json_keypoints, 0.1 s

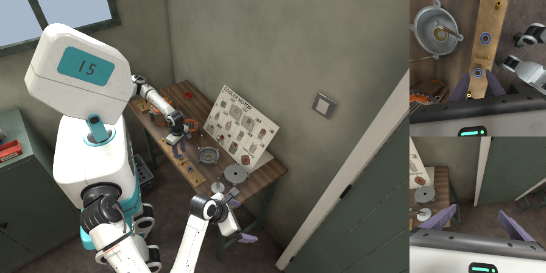R 489 -297 1021, 61 3 -79, 4 -100 0, 128. L 352 234 825, 0 0 -100, -78 -63 0, 48. Camera 243 -632 1891, 19 65 -73, 96 -28 0
{"right": {"points": [416.3, -300.1, 1116.5, 485.9, -223.0, 1021.2, 492.5, -370.9, 1021.4]}, "left": {"points": [352.3, 234.1, 944.7, 325.8, 212.8, 824.7, 378.7, 255.5, 824.7]}}

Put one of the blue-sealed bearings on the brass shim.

{"right": {"points": [416.3, -300.0, 1116.5, 486.0, -223.0, 1021.1, 492.6, -370.9, 1021.4]}, "left": {"points": [352.3, 234.0, 932.7, 325.7, 212.8, 812.7, 378.7, 255.4, 812.7]}}
